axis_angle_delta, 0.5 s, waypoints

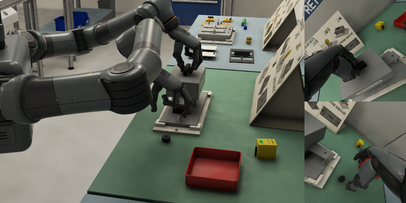R 513 -29 107, 1 0 -100, 88 -47 1, 76, tips 17 0 123, 28 93 124, 6 93 124, -13 40 66. L 617 172 155, 0 0 -100, -91 42 0, 8, tips 17 -34 123, 25 -59 124, 6 -59 124, -13 -40 60. Base. Camera 237 -1214 666, 17 90 -40, 98 -19 -1

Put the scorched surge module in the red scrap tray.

right position: 1.6 3.2 -0.2; rotation: 0.05 0.03 1.00 1.2; gripper: 7.7; thumb: 0.0 0.0 0.0; index: 0.0 0.0 0.0; middle: 0.0 0.0 0.0; ring: 0.0 0.0 0.0
left position: 4.2 9.5 1.2; gripper: 0.0; thumb: 0.3 -1.9 -0.7; index: -0.1 1.1 -0.4; middle: 0.0 1.1 -0.5; ring: 0.0 -0.1 -0.2
base: 0.0 0.0 0.0
